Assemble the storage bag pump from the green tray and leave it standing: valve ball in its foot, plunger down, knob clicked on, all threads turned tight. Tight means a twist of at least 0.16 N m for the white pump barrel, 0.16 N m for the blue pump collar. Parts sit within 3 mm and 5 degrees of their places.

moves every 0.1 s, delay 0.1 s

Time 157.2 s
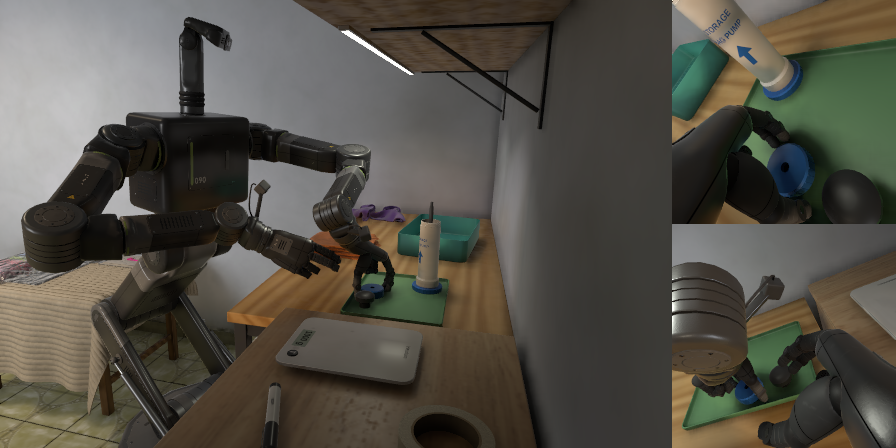C513 R491580495554555563576500435063t515507625i524586625m506586626r490540566l479539560e379552441 L521603512500600501414500448068t515495625i524412625m507412626r490459566l479461560e510535574

Li500502500m500503500
Lt500494500i500508500m500508500
Lt500490500i500512500m500512500
Li500512500m500512500
Lt500491500i500505500m500506500
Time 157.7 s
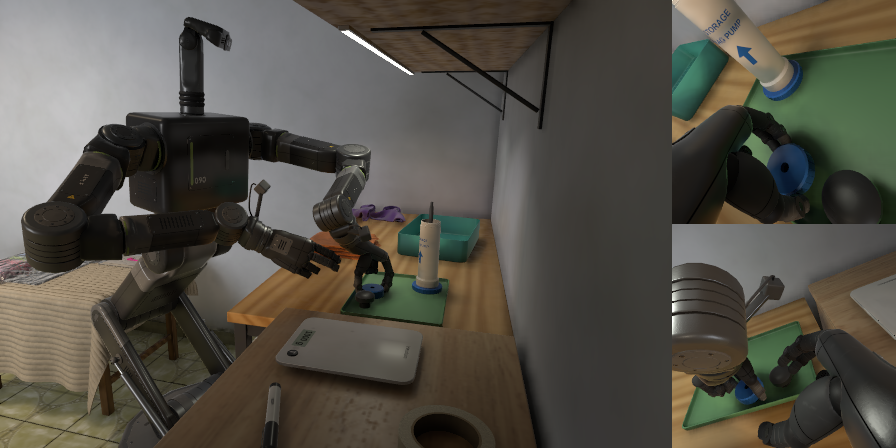C513 R491580495554555563576500435063t515507625i524586625m506586626r490540566l479539560e379552441 L521603512500600501414500448053t515489625i524421626m507421626r490459566l479461560e510535574

Lt500501500i500500499m499501500
Lt501488498i499505499m499506498r500500499l500500499
Lt502475495i499512498m499513496r500500497l501500497
Lt502465491i498517497m500517494
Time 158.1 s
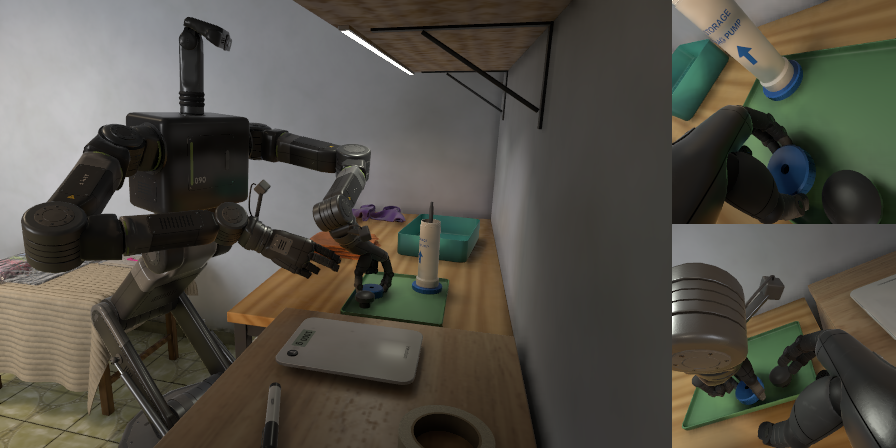C513 R491580495554555563576500435063t515507625i524586625m506586626r490540566l479539560e379552441 L521603512500600501414500448050t516488625i524423625m506422626r490459565l478461559e510535574

Lt502467492r500500497l501499497
Lt501466491i498519496m500519494r500500497l501499497
Lt501468493
Lt501470493i499517497m500518495r500500497l500500498
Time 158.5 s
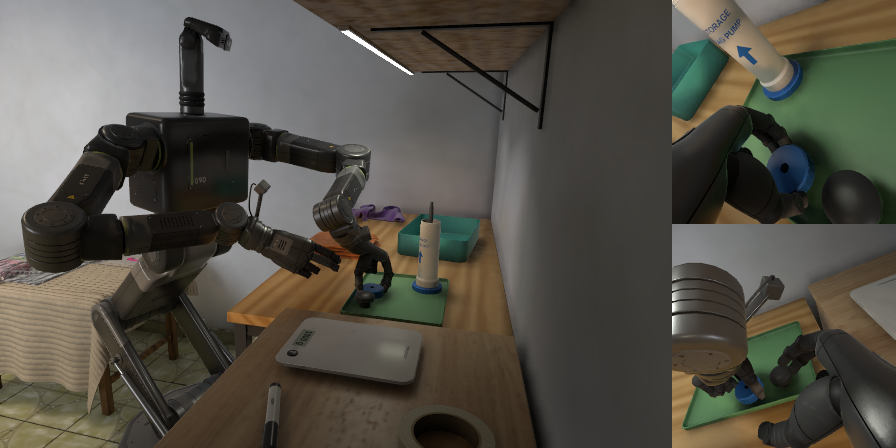C513 R491580495554555563576500435063t515507625i524586625m506586626r490540566l479539560e379552441 L521603512500600501414500448048t516486624i524423625m506423625r490459562l479460556e510535574

Lt501472494i499515498m500516496r500499497l500500498
R502499501 L500495501t501475495i499513498m499514496l500500498
R507499500 L500487501t501478496i498511498m499513497r500499497l500499498
R516499499 L502474501499501500500t501480497m499512497
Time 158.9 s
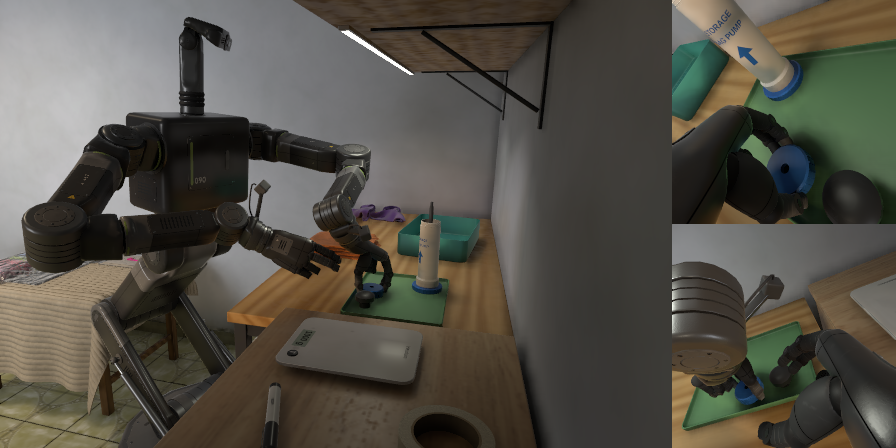C513 R491580495554555563576500435063t515507625i524586625m506586626r490540566l479539560e379552441 L521602512500600501414500448048t515487624i524424625m506423625r490459558l479460553e510535574

R527499497 L505462502499503500500t501481497i499510498m500511497r500499498l500499499e506475506
R539499495 L510452504500505500500l500499499e507460508
R549499492 L514446505500506500500t501477496i499511498m500512497r500499499e506455510
R554499493 L516443506500507500500t501475496i498512498m500513497e505460513
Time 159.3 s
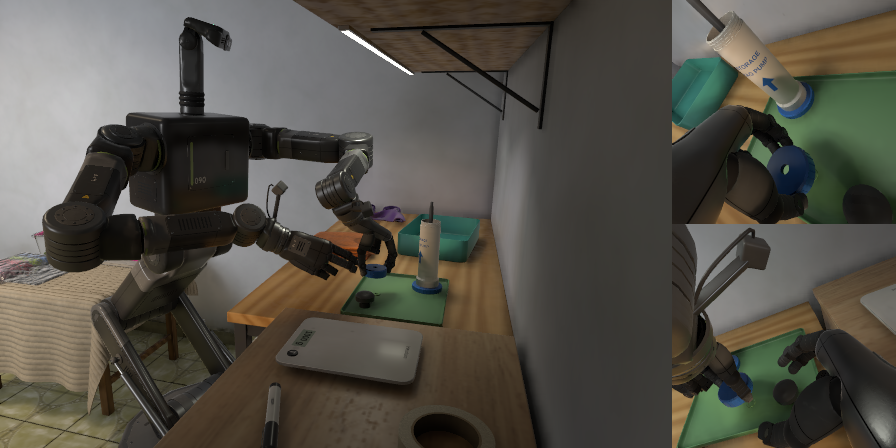C513 R503580494554555563576500435063t515507625i524586625m506586626r490540566l479539560e387552442 L524588512500600500412500452049t515488624i524424625m506423625r490458556l478459551e512526576

R556499498499501500500 L516442506500507500500t502474495e503460516
R554499507 L516442506500507500500e500457514
R550499517 L516443506500507500500
R547499526 L516442506500508500500
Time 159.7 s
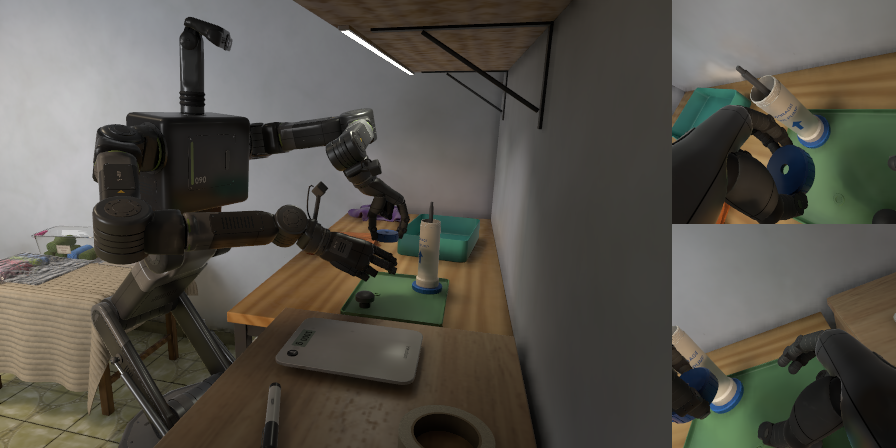C513 R524580494554556563576500435064t515507625i524586625m506586626r490540566l479539560e405550447 L530567514500600500408500460048t515487624i524424625m506423626r490457556l478459551e513510582

R545498533 L517442506500507500500t501475496m500514496
R541499535 L519447506500507500500
R535499532 L522456507500507500500e497479513
R527499525 L529471508500508500500
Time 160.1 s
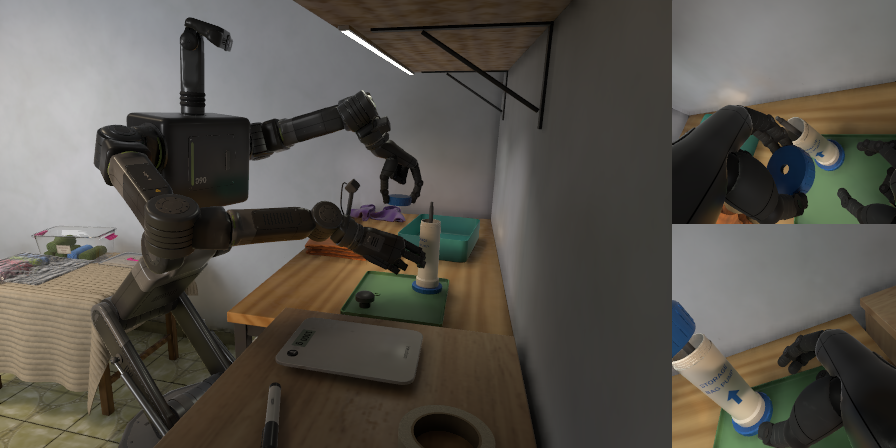C513 R541580506554556563576500435064t515507625i524586625m506586626r490540566l479539560e422551458 L537546516500600500405500470049t515487624i524424625m507423626r490457556l478459551e513499588

R518498517 L538488510500507499500t502476496i499512498m499513496
R510499510 L541505512500506499500
L538515511500506499500
L526515508
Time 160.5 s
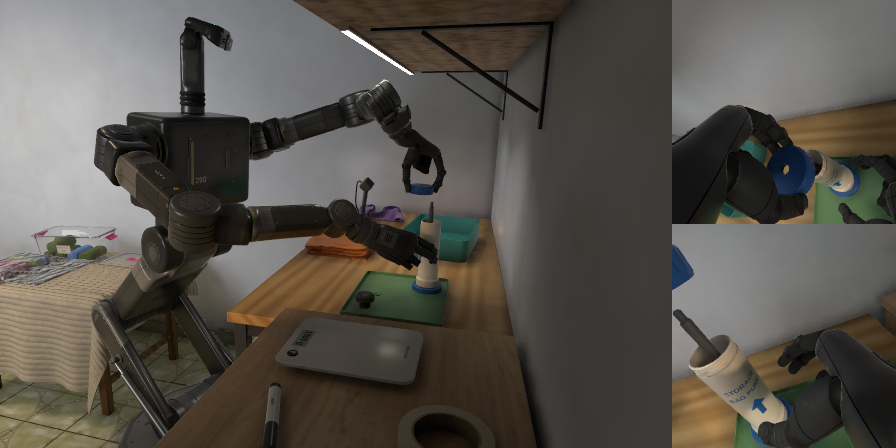C513 R548580512555556562575500434064t515507625i524586625m506586626r490540566l479539560e430551466 L552543520500600500402500478049t515487624i524424625m506424625r490457556l478459551e513497593

L513509504
R498498499500500500500
hold
hold
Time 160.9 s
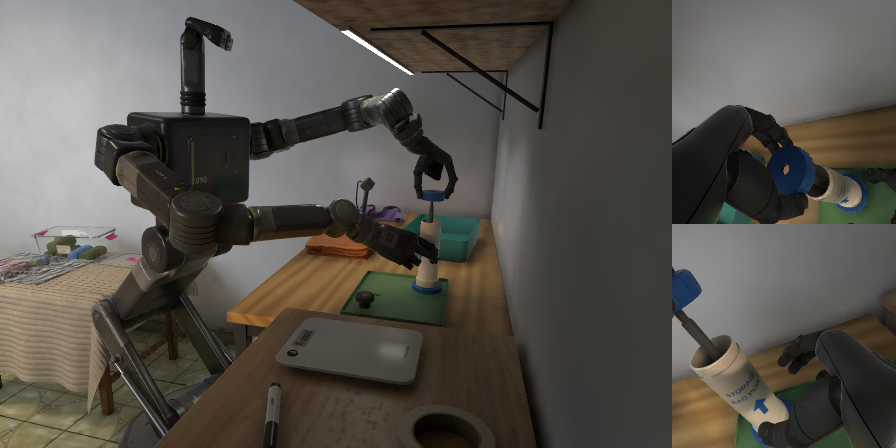C513 R548580512555556562575500434064t515507625i524586625m506586626r490540566l479539560e430551466 L557546522500600500402500481049t515487624i524424625m506424625r490457556l478459551e515500595

hold
hold
R498499500 L498499499
L497499499
R498499499
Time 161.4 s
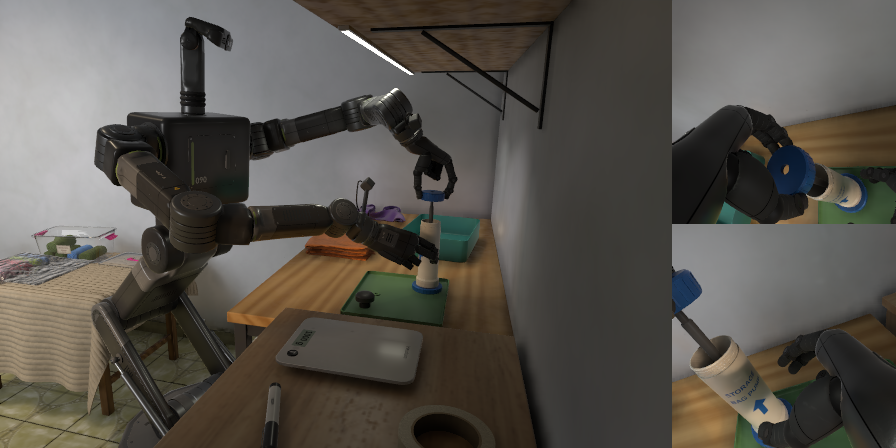C513 R548580512555556562575500434064t515507625i524586625m506586626r490540566l479539560e431551466 L557546522501600500402500481049t515487624i524424625m506424625r490457556l478459551e515500595

hold
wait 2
R500501502 Lt500475496m501513497
R503503505
R507509510
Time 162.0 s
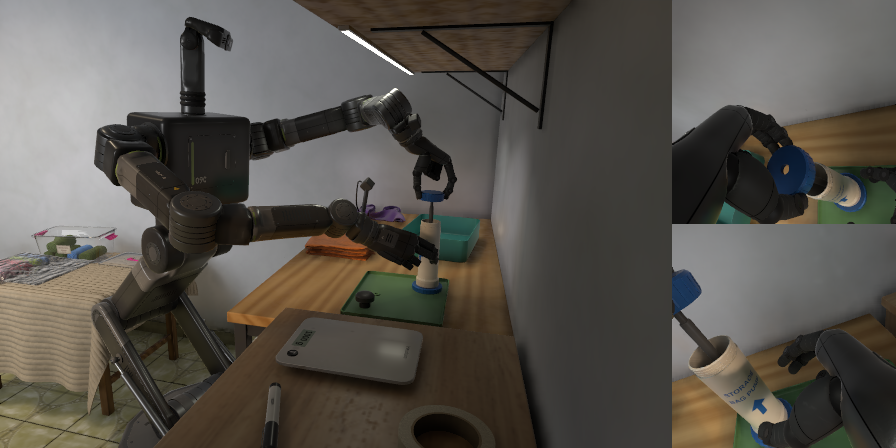C513 R548581511555556562575500434064t515507625i524586625m506586626r490540566l479539560e430551466 L557546522501600500402500481049t515487624i524424625m506424626r490457556l478459551e515500595

R510513513
R512517516 Lt502476496m499513496
R512516516
R510511513
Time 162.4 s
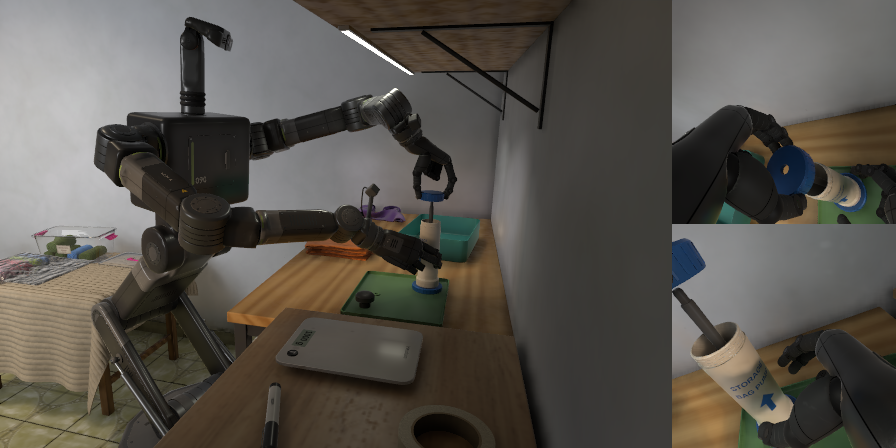C513 R551585516554556562575500434064t515507625i524586625m506586626r490540566l479539560e434554472 L557546522501600500402500481049t514487624i524425625m507423626r490457556l478459551e515500595

R506506509 L498498499
R503502504
hold
hold
